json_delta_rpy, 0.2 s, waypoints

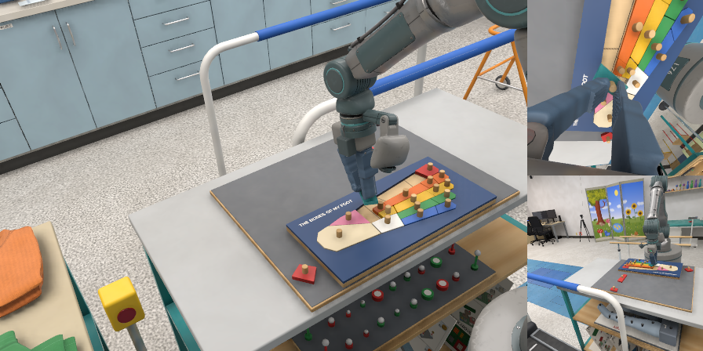R 465 39 884, -22 0 -97, -97 -3 22, 11. Base. Camera -133 571 1508, 73 -36 -58, -51 -85 -11

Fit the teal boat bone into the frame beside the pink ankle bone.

{"arm": {"position": {"x": -14.2, "y": 7.7, "z": -1.1}, "rotation": {"roll": 0.0, "pitch": 0.1, "yaw": 17.5}, "grip": 0.09}, "base": {"forward": 0.1, "left": -0.1, "turn_left": 0.0}}
